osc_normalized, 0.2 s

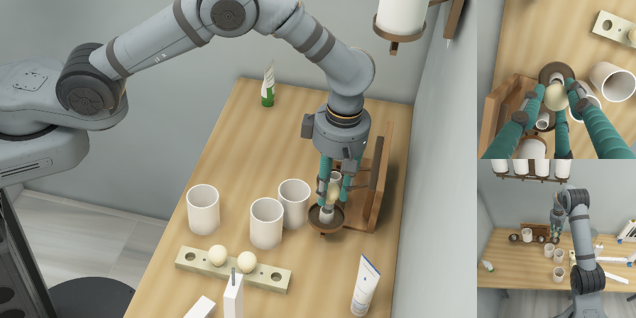R 583 -278 149, -1 0 -100, -92 -39 1, 37. Camera 120 -940 1010, 26 67 -70, 93 -37 0

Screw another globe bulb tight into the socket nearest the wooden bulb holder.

[-0.002, 0.009, -0.044, 0.000, 0.000, 0.000, 0.47]
